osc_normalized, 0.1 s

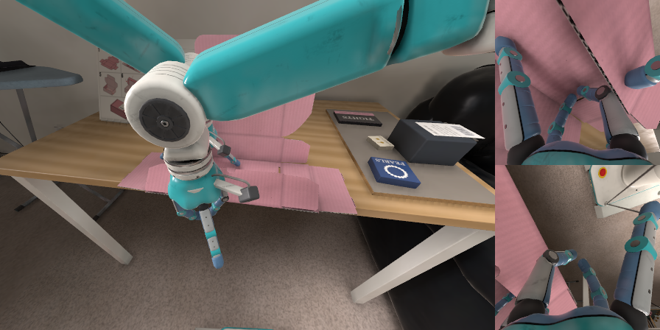R 343 89 761, 7 2 -100, -41 91 -1, 7, tips 0 -10 123, 95 0 109, 0 10 123, -99 0 105. L 501 138 755, 11 14 -98, -99 -5 -12, 5, tips 0 8 122, 95 0 110, 0 -11 123, -96 0 108. Base. Head 2 40. Camera 160 3 1035, 77 3 -64, 4 -100 0

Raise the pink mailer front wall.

[0.004, -0.002, -0.001, -0.008, -0.002, -0.008, 0.88, 0.000, 0.000, 0.000, 0.000, 0.000, 0.000, 0.000, 0.000, 0.000, 0.000, 0.000, 0.000, 0.000, 0.000, 0.000, 0.000, 0.000, 0.000, 0.68, 0.000, 0.000, 0.000, 0.000, 0.000, 0.000, 0.000, 0.000, 0.000, 0.000, 0.000, 0.000, 0.000, 0.000, 0.000, 0.000, 0.000]
